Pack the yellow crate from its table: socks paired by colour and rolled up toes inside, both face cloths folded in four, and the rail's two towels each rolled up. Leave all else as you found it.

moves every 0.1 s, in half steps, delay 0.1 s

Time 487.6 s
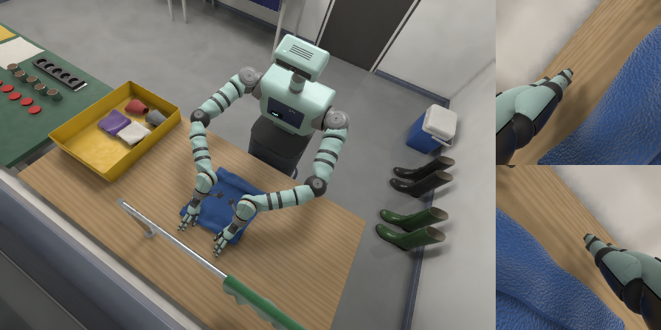C558 R463756335493599488447486416025t546587562i522621581m504629585e464699432 L501757312493599488554514583025t547413562i523380581m504371586e589702355

R501474502 L502476501
R501482502 L502480501
R502488501
hold
hold
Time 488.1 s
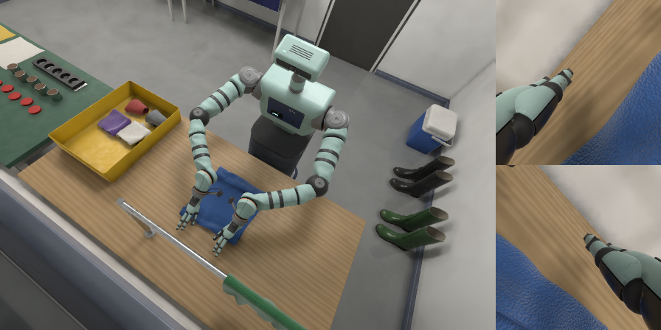C558 R462752335493599488447486417025t546587562i522621581m504629585e463698433 L501753311493599488554514583025t547413562i523380581m504371586e589701354

hold
R505492509 L507490509e501492498
R511486518502500499500 L511482516
R515482525 L513476523502500499500
R519480530502500499500 L516474527504498499500
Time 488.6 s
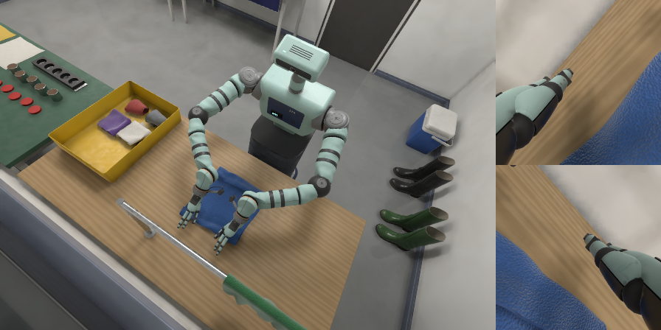C558 R464750338493599489447487416025t546587562i522621581m504629585e461697435 L503751314493599488554514583025t547413562i523380581m504371586e592698352

R522482533504500499500 L521476531504498499500
R523484537e485486515 L524482535504500499500
R528490542 L526488540
R532494547501500498500 L530494546
R536496552 L534498553500500500500
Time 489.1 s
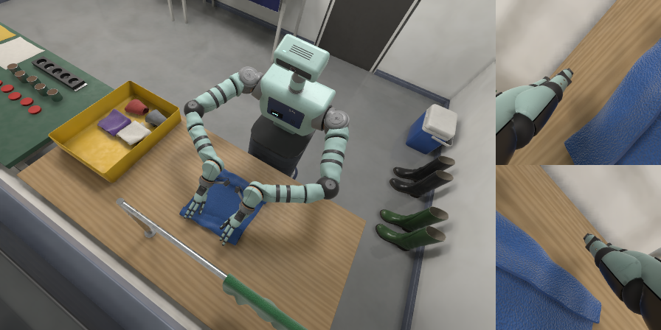C558 R471747349493599490447488416025t546587562i522621581m504629585e456694441 L509747324493599490553512584025t547413562i523380581m504371586e599697350

R538498560500500500500 L538498560e531500493
R541500565 L544498567500500500500e531498493
R547500570 L547500572e532502495
R550500573501500502500 L550500575500500500500e529506498
R550500575 L551500579e525506499
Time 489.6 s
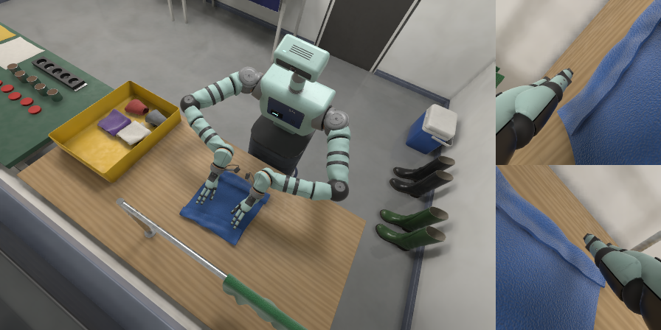C558 R482747366493599489447487416025t546587562i523621581m504629585e451694448 L521747342492599489553513584025t547413562i523380581m504371586e609697349

R550502573 L551502579499500498500e518508499
R548502574500502500500 L551502577e515510500
R547504570 L550504575500500500500e511512501
R544502567 L547502572
R541504563501500502500 L544504567499500498500
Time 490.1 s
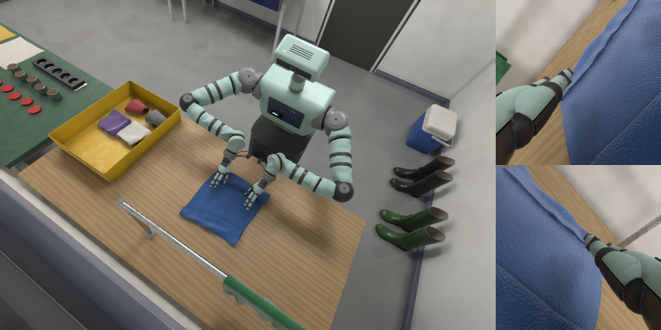C558 R495748386492599488446485417025t546587562i523621581m504629585e449697452 L534748363491599488553515583025t547413562i523380581m504371586e614700349

R539504556 L538504560498500499500
R532504547e505510495 L533504551
R528504540500500500500e505508496 L527504542500500500500
R521508529499500502500e505514496 L519508532498500501500
R514512521497500503500 L515512523494500502500
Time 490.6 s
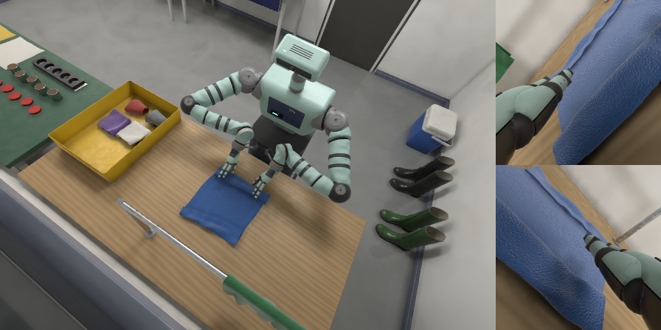C558 R502750398491599486447483417025t546587562i523621581m504629585e451701452 L542750375491599486553517583025t547413562i523380581m504371586e613705350

R511520516493500504500 L511522518493500504500
R510530514491500507500 L508530514491500507500
R508536512491500507500 L508534512491500507500
R507536509491500507500 L507534509493500504500
R504530505493500504500 L504530505493500504500e508534514
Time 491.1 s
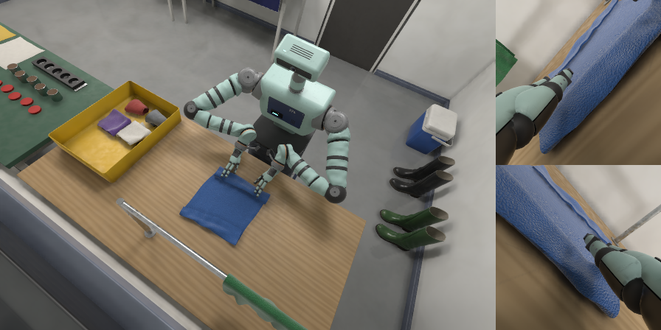C558 R504758400487597480447476418025t546587562i523621581m504629585e452708453 L544758378486597480552525582025t547413562i523380581m504371586e613713353

R503522503 L501522504495500504500e510530512
R503510503499500502500e504514505 L501510504
Re502508506
hold
hold
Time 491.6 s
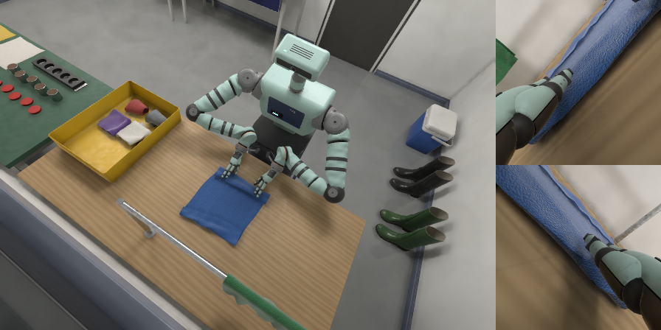C558 R504762401484596477448472419025t546587562i523621581m504629585e454714454 L544762379485596477552528581025t547413562i523380581m504371586e615718355

R498500494498498499500 L498500494
R494502487 L495502489498498501500
R492502486498500501500 L492504486496498501500
R489502484496500501500 L489504484496500501500
R489502482494500502500 L489502482497500503500
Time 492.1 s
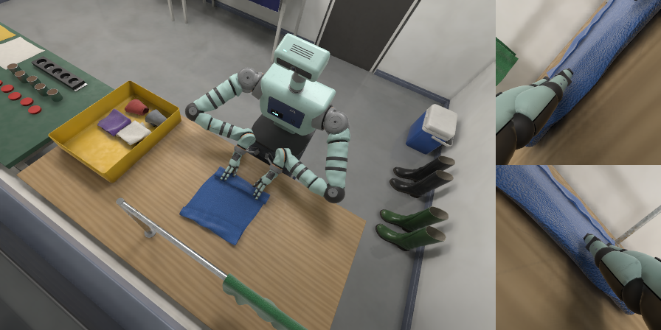C558 R502763397485596475449471419025t546587562i523621581m504629585e453712454 L542763375485596475551529581025t547413562i523380581m504371586e614717355

R486502481497500503500 L486502481497500503500
R488502480497500503500 L486502481497500503500
R488504480496500501500e497486490 L488502480497500503500
R489504482496500501500 L488502480497500503500
R486500481497500503500 L488502480497500503500e490484494
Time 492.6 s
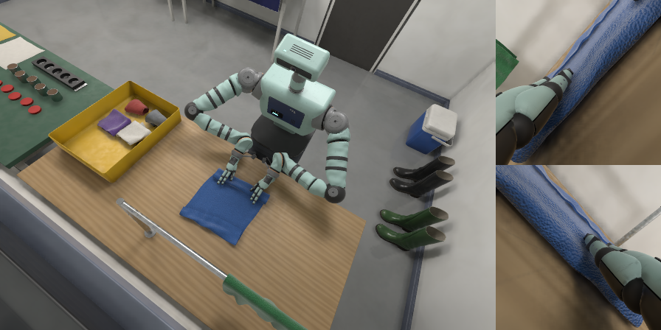C558 R499765391483594472449467421025t546587562i523621581m504629585e453710452 L538765369482594472550533580025t547413562i523380581m504371586e613715353

R486500481497500503500 L489500482496500501500
R487502483497500503500 L487500483496500501500
R489500482 L487500483497500503500
R489500482498500501500 L488500480
R488498480496500501500 L488500480498500501500
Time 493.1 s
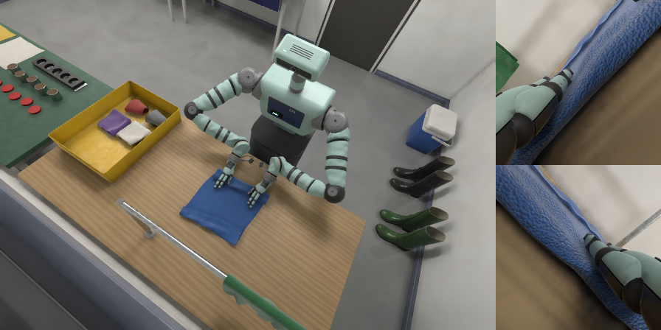C558 R495766386481593470450464421025t546587562i523621581m504629585e453708451 L534766364481593469549536579025t547413562i523380581m504371586e612712352

R488498480e501486489 L489500482
R489500482 L489498482499500502500
R489500482498500501500 L488498480e490486494
R488498480 L488500480498500501500e488486495
R486498481 L487498483
